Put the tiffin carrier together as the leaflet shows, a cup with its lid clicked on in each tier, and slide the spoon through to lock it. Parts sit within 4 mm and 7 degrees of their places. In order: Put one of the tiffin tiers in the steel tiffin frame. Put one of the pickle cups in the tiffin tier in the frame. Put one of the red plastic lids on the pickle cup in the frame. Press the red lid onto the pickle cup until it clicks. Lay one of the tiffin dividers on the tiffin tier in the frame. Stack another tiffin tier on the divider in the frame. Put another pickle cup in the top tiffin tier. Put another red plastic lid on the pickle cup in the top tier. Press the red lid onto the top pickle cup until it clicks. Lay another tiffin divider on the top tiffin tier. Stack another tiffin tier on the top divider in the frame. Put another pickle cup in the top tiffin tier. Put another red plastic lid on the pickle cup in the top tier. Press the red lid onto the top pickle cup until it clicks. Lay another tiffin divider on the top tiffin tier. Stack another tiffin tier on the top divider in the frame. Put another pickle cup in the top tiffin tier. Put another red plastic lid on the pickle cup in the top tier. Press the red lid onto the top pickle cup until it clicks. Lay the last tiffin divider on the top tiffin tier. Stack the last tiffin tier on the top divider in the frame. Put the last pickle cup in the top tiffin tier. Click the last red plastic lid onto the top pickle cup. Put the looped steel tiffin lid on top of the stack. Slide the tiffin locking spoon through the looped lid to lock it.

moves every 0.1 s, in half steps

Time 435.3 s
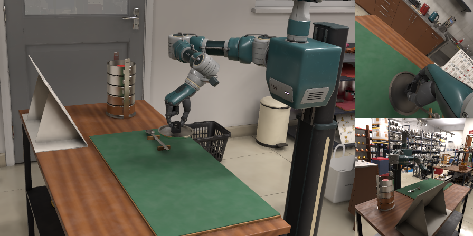C520 R501642633500600500408500460012t515528624i515566625m507545563r490542556l478542551e504595722

R458450590
R459448589
R460450590
R459450591
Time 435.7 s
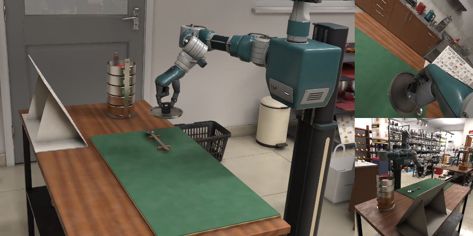C520 R492632653500600499408500460012t515528624i515566625m507545563r490542556l478542551e515589744

R458450590
R458450590
R458450590501500502500e568488560
R459450591
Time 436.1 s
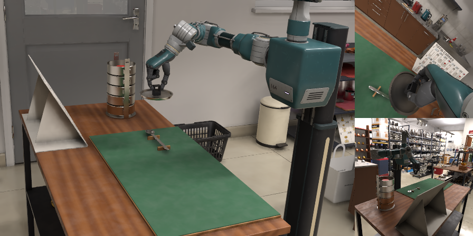C520 R482621672499600499408499460012t515528624i515566625m507545563r490542556l478542551e529587759

R459450591
R458452590
R458450590
R459450591502498499500
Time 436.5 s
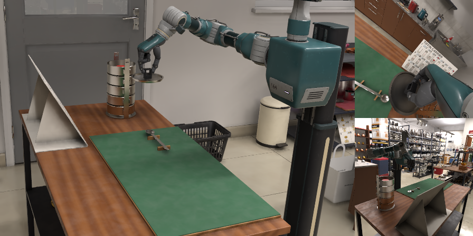C520 R472611692499600499409499460012t515528624i515566625m507545563r490542556l478542551e540587766

R459452591
R457456592
R456464595
R455470598
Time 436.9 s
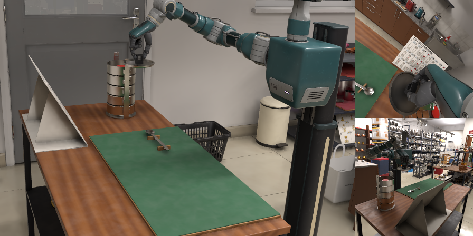C520 R462603712500600499409499459012t515528624i515566625m507545563r490542556l478542551e544587769

R455478598
R455486598
R456492600
R456496600
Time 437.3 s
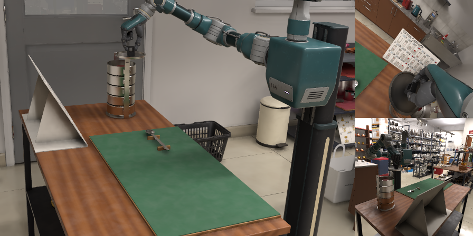C520 R452600733500600499409499459012t515528624i515566625m507545563r490542556l478542551e544587769

R455498598
R457498592501498502500
R465498574
R476500554
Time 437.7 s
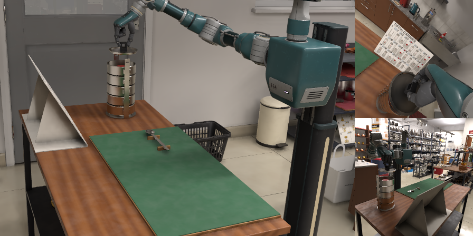C520 R443600751499600498409498458012t515528624i515566625m507545563r490542556l478542551e539586766

R489502529
R497504511
R503504501
hold
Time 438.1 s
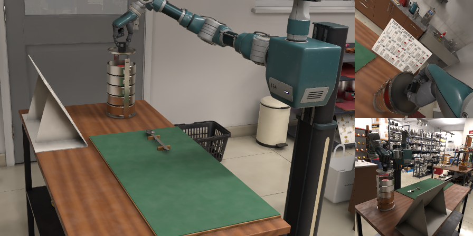C520 R441602754499600499409498458012t515528624i515566625m507545563r490542556l478542551e538586765

hold
hold
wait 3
R503514498
R503530498
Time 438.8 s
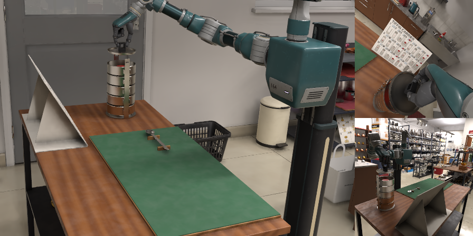C520 R441603754499600499409498458012t515528624i515566625m507545563r490542556l478542551e538586765

R503536498
R503532498498500501500
R503522498
R502512496
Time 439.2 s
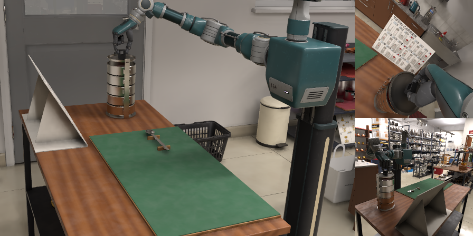C520 R441610754499600498409498458012t515528624i515566625m507545563r490542556l478542551e541587767

hold
hold
hold
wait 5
R504506500
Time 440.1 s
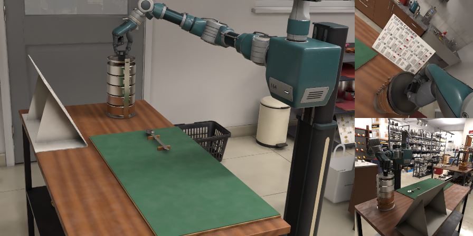C520 R441610754498600498409498458012t515528624i515566625m507545563r490542556l478542551e541587767

R503514498
R503516498
R503514498
R503512498
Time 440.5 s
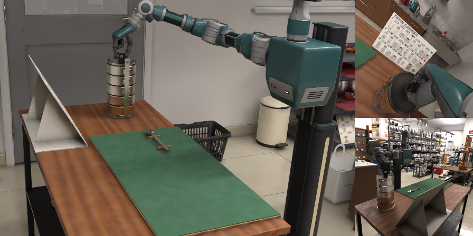C520 R441614754498600498409498458012t515528624i515566625m507545563r490542556l478542551e542588768

R503510498
R503508498
R503506498
R503506498
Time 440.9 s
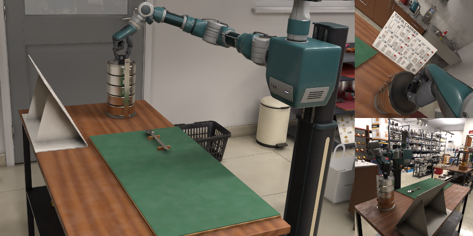C520 R441615754498600498409497458012t515528624i515566625m507545563r490542556l478542551e543588768

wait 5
R502506499
R499506498
R501506497
R502506496
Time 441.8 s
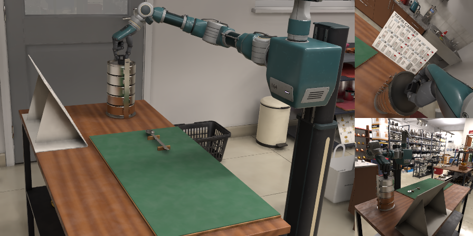C520 R441616754498600498409497458012t515528624i515566625m507545563r490542556l478542551e542588768

R505504497
R505504497
R506504499
R505504501
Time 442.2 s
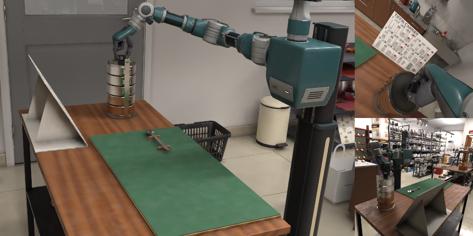C520 R441616754498600498409497458012t515528624i515566625m507545563r490542556l478542551e543588768

R503504501
hold
hold
R502500496
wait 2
Rt501511497i502489497r500501500
Rt500504499i500496499
Rt500499500i500501500r500499500
Rt500499500i500501500r500499500
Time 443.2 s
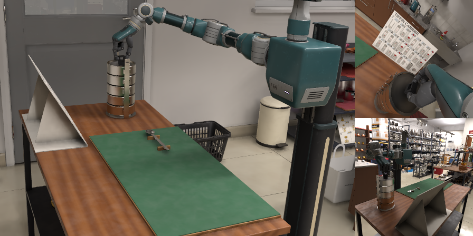C520 R441616754498600498409498458014t514527624i515567625m507545563r490542556l478542551e542588768

Rt500498500i500502500
R503500498t500498500i500502500
Rt500496500i500504500
Ri500503500
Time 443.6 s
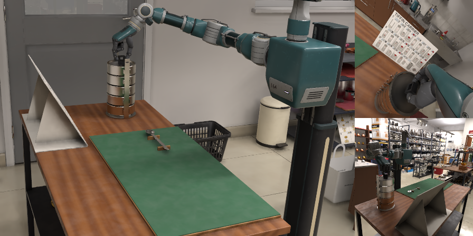C520 R441617754498600498409498458019t514523624i515571625m507545563r490542556l478542551e543588768

Ri500502500m500499505r500500503l500499503
Rt500498500i500501500m500498507r500499503
R503496498i500501500m500499507r500499507l501498506
R503482498m500500506l501499503
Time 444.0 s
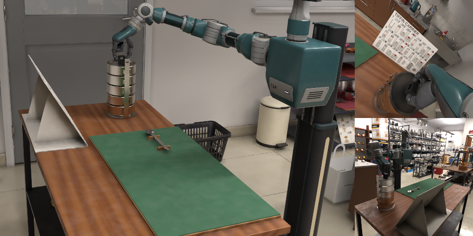C520 R441616754499600498409498458021t514521624i515572625m507543571r490541562l478540556e543588768

R503470498i500501500l501498503
R502466499r500500502l501499503
R502468499r500500502
R503478498r500500502
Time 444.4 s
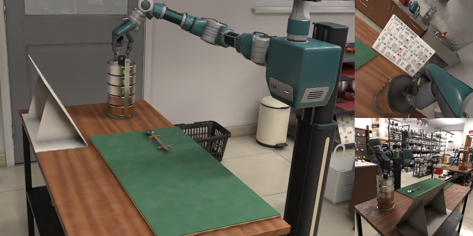C520 R441610754498600498409498458022t514521624i515573625m507543573r490541565l479539559e541587767

R504488500m500500501
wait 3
Rl500500501
hold
hold
R507484489
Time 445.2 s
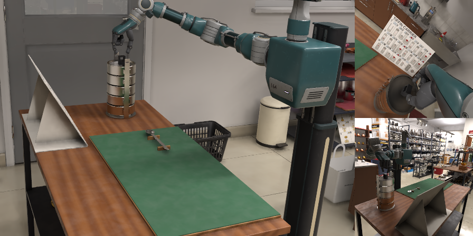C520 R441609754498600498409498458022t514521624i515573625m507543574r490541566l479539560e541587767

R512472477
R523474447
R534486420
R543494403
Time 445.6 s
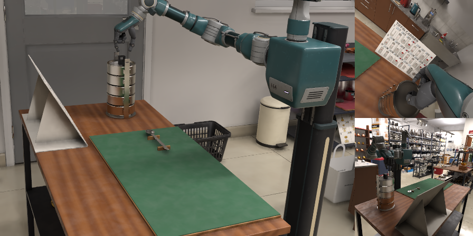C520 R445605744498600499409498458022t514521624i515573625m507543574r490541566l479539560e542587768

R546496397
R545496395
R546494392498500501500
R546496392
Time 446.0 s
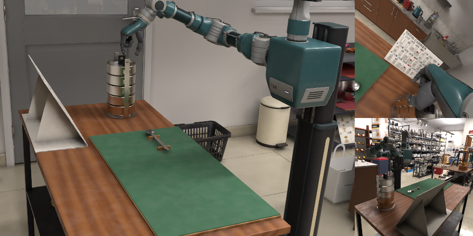C520 R455604722498600499409498458022t514521624i515573625m507543574r490541566l479539560e544587769

R546496392
R546494392
R546494392
R546496392
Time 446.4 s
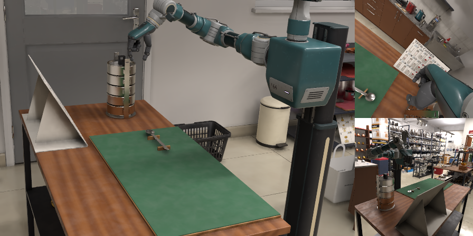C520 R464604699498600499409498458022t514521624i515573625m507543574r490541566l479539560e539587766

R546496392
R546494392
R547494394
R547494394
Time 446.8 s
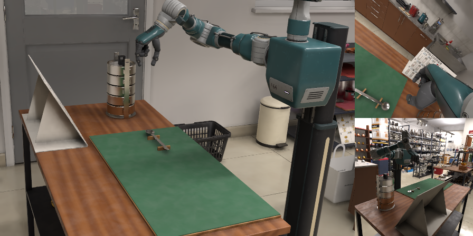C520 R474603677499600499409498458022t514521624i515573625m507543574r490541566l479539560e528588757

R546494392498500501500
R546496392
R546496392e450458434
R546496392
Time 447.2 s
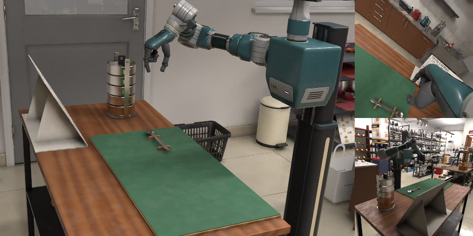C520 R483602654498600498409498458022t514521624i515573625m507543574r490541566l479539560e514584742

R548494396
R545498399
R539496408
R532496428
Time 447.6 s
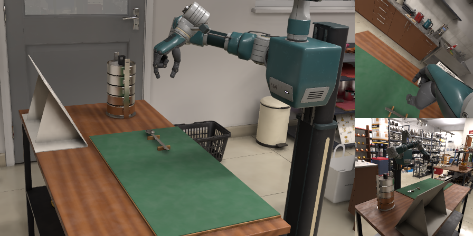C520 R492602633498600499409498458022t514521624i515573625m507543574r490541566l479539560e505579723

R525498451e487486454
R514498476
hold
hold
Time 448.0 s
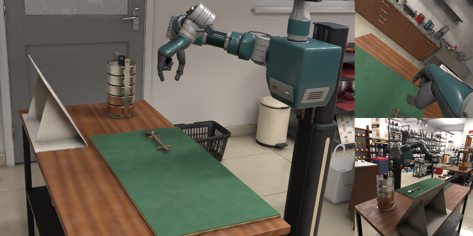C520 R495601627498600499409498458022t514521624i515573625m507543574r490541566l479539560e503577716

hold
hold
hold
B499498500
B498492500
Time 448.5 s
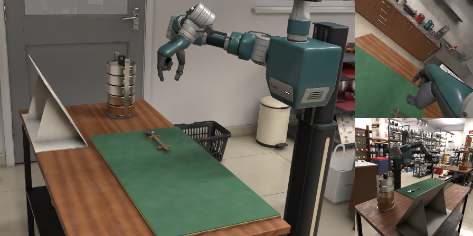C520 R494601627499600499409498458022t514521624i515573625m507543574r490541566l479539560e503577717

B496482500
B494472501
B491464501
B489458501
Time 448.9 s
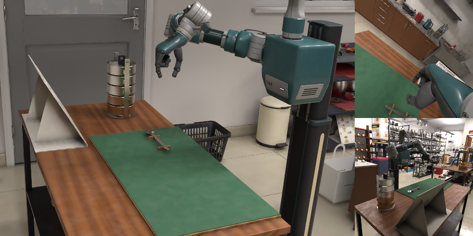C520 R492601639499600499409498458022t514521624i515573625m507543574r490541566l479539560e501577727

B488453500
B488449500
B488448501
B488448501
